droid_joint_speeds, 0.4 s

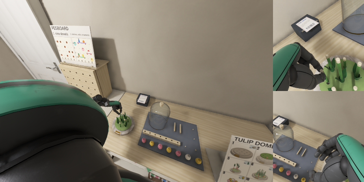R joints 54 65 -34 118 -87 74 -151, 420 -161 480, -18 38 -91, 91 42 -1, 30, tips 15 24 125, 21 69 126, 4 70 125, -12 70 122, -28 72 109. L joints -34 47 24 89 92 -47 -31, 325 480 117, 2 -33 -94, -100 0 -2, 0, tips 15 -38 125, 16 -56 125, 7 -45 64, -10 -43 57, -21 -41 52. Torso joints 425. Base. Head 42 38. Camera 66 58 717, 58 53 -62, 67 -74 0

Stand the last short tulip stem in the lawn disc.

[0.00, 0.00, 0.00, 0.00, 0.00, 0.00, 0.00, 0.69, 0.000, 0.000, 0.000, 0.000, 0.000, 0.000, 0.000, 0.000, 0.000, 0.000, 0.000, 0.000, 0.000, 0.000, 0.000, 0.02, -0.02, -0.02, -0.04, 0.01, 0.01, -0.04, 1.00, 0.000, 0.000, 0.000, 0.000, 0.000, 0.000, 0.000, 0.000, 0.000, 0.000, 0.000, 0.000, 0.000, 0.000, 0.000, 0.000, 0.000, 0.000, 0.000, 0.00, 0.00]
